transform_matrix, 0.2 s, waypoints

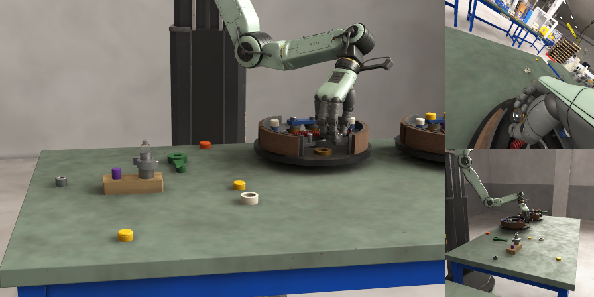R 489 385 916, 0 1 -100, 79 -61 0, 36, tips 20 28 149, 30 82 150, 8 83 150, -13 49 74. Base. Camera 2291 192 1349, -96 -6 -26, -6 100 0
matrix: 0.612 0.791 0.001 0.489 0.791 -0.612 0.008 0.385 0.007 -0.004 -1.000 0.916; gripper: 0.036; thumb: 0.020 0.028 0.149; index: 0.030 0.082 0.150; middle: 0.008 0.083 0.150; ring: -0.013 0.049 0.074
base: 0.000 0.000 0.000

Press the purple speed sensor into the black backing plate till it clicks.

matrix: 0.612 0.791 0.001 0.490 0.791 -0.612 0.008 0.382 0.007 -0.004 -1.000 0.924; gripper: 0.034; thumb: 0.019 0.029 0.149; index: 0.031 0.082 0.150; middle: 0.008 0.082 0.150; ring: -0.013 0.049 0.079
